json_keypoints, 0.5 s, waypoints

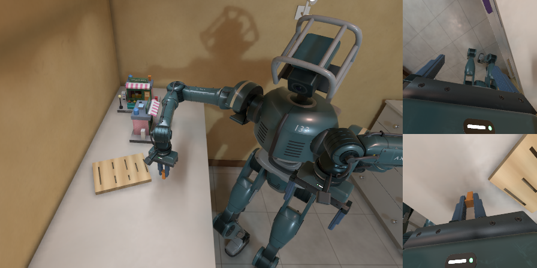R 384 -339 837, -1 1 -100, 39 -92 -2, 17. L 361 209 1110, 0 0 -100, 0 -100 0, 110. Base. Camera 859 247 1624, -61 -51 -60, -68 73 7
{"right": {"points": [384.7, -340.1, 957.4, 376.5, -321.5, 837.7, 390.9, -355.6, 837.2]}, "left": {"points": [360.6, 209.1, 1229.9, 360.7, 144.3, 1109.8, 360.5, 274.3, 1110.0]}, "base": [0.0, 0.0, 0.000]}

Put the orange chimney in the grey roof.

{"right": {"points": [383.8, -338.8, 958.6, 377.2, -323.9, 838.8, 388.8, -351.2, 838.4]}, "left": {"points": [359.4, 211.2, 1229.9, 359.6, 146.2, 1109.9, 359.4, 276.2, 1109.9]}, "base": [3.7, -3.8, 0.000]}
